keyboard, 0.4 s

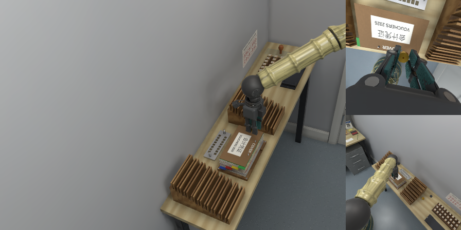R 155 1148 1036, 1 100 1, 60 -1 80, 24. Base. Camera 1317, -12 70 71, 99 17 0

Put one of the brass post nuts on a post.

> a29 f41 s66 q16 x11
